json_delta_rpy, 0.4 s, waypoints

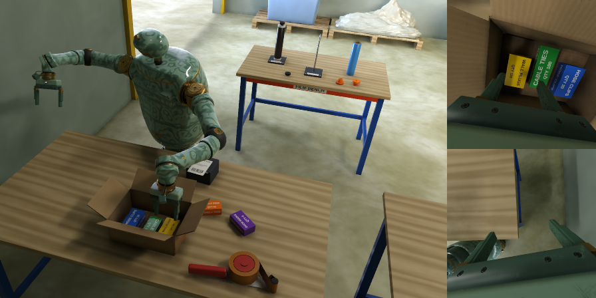R 504 -414 175, 33 24 -91, 56 -83 -1, 110. L 586 538 104, 8 3 -100, 42 -91 1, 67. Base. Camera 1293 1365 1149, -64 -52 -57, -65 76 5

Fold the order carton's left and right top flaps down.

{"right": {"position": {"x": 0.9, "y": -0.4, "z": 0.2}, "rotation": {"roll": 0.1, "pitch": -0.2, "yaw": 0.0}}, "left": {"position": {"x": -3.5, "y": -86.9, "z": 45.4}, "rotation": {"roll": -0.2, "pitch": 0.4, "yaw": -0.1}, "grip": 0.97}, "base": {"forward": 0.1, "left": -0.3, "turn_left": 0.0}}
